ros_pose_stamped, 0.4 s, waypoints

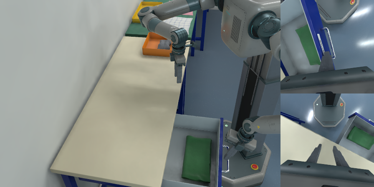R 393 -39 969, 0 0 -100, 15 99 0, 50. L 302 410 784, 25 -17 -95, -77 56 -31, 0. Base. Camera 858 1165 1949, -15 -75 -64, -97 25 -6
right_pose: {position: {x: 0.3931, y: -0.0389, z: 0.9694}, orientation: {x: 0.074, y: 0.997, z: 0.002, w: 0.002}}
right_gripper: {position: 0.0504}
left_pose: {position: {x: 0.3025, y: 0.4099, z: 0.7840}, orientation: {x: -0.450, y: 0.879, z: -0.136, w: 0.075}}
left_gripper: {position: 0.0000}
base: {forward: 0.0000, left: 0.0000, turn_left: 0.000}

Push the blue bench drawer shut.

right_pose: {position: {x: 0.3954, y: -0.0509, z: 0.9728}, orientation: {x: 0.066, y: 0.998, z: -0.002, w: 0.002}}
left_pose: {position: {x: 0.3435, y: 0.3794, z: 0.7657}, orientation: {x: -0.509, y: 0.835, z: -0.180, w: 0.106}}
base: {forward: -0.0001, left: 0.0001, turn_left: 0.001}
